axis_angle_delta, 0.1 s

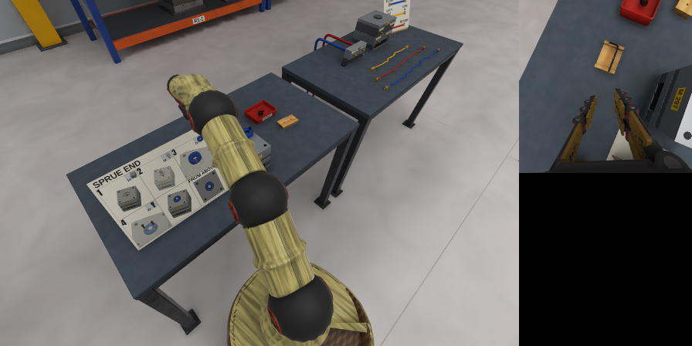R 798 -360 125, 8 -29 -95, -95 -32 2, 36. Camera 32 131 909, 41 -46 -79, -75 -66 0

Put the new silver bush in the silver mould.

position: 0.9 7.3 0.3; rotation: 0.95 0.26 0.17 5.7
